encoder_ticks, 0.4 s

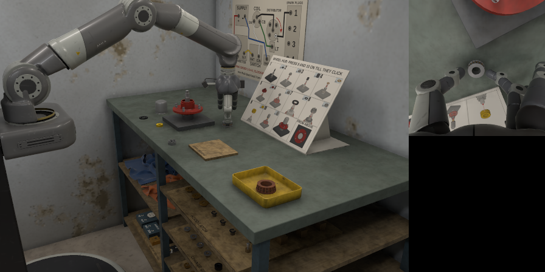R joints 3 57 10 60 -31 76 -72, 774 15 36, 0 0 -100, 56 83 -1, 45, tips 0 -38 175, 30 123 159, 0 30 176, -30 120 161. Torso joints 660. Base. Camera -48 -1168 484, 48 80 -35, 85 -52 -1
2087,2691,2156,2725,1700,2918,1230,45,0,-38,175,30,123,159,0,30,176,-30,120,161,660,0,0,2048

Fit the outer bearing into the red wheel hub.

2087,2697,2157,2730,1704,2905,1236,61,0,-43,176,30,125,156,0,41,178,-30,125,156,660,0,0,2048
